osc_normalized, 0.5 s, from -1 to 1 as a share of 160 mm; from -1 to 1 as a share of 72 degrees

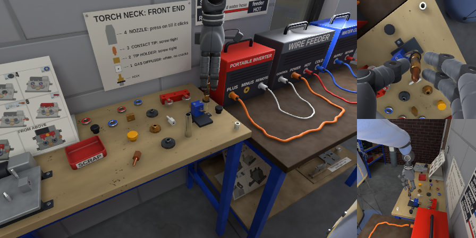R 637 -109 999, 0 0 -100, -71 71 0, 20, tips 0 -22 177, 15 20 178, -15 20 178. Base. Camera 183 326 1320, 66 -45 -60, -58 -81 -3

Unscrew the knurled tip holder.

[-0.007, 0.038, 0.004, -0.004, -0.005, -0.683, 0.74, 0.000, 0.000, 0.000, 0.000, 0.000, 0.000, 0.000, 0.000, 0.000, 0.000, 0.000, 0.000]
